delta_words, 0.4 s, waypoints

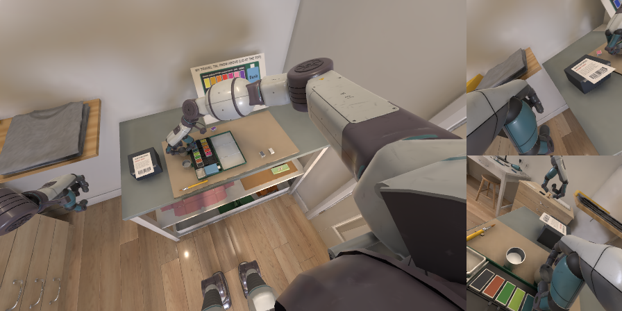R -256 705 495, 1 100 0, -93 1 -38, 20, tips 26 30 133, 26 86 135, 9 56 79. L -558 621 224, 0 100 -1, 38 -1 -92, 17, tips 24 -32 133, 26 -84 135, 8 -54 93. Camera 733, 0 83 55, 100 0 0

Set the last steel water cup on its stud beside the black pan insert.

R down 6 near 1 close 15t500506498i501493498m500500500 L right 0 open 1t500500500i500500500m500500500
